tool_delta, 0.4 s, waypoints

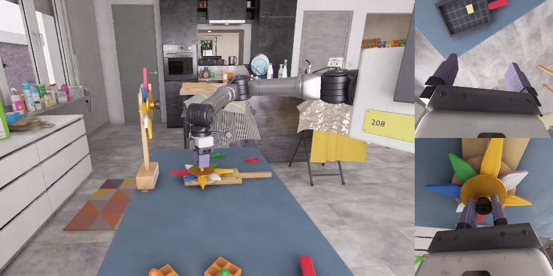R -25 333 779, 0 100 0, 42 0 -91, 29. L 308 110 203, -24 95 20, 60 -2 80, 94. Base. Camera 1159, 0 30 95, 100 1 0

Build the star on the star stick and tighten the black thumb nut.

R500500501500500600495 L500500500 B500500500
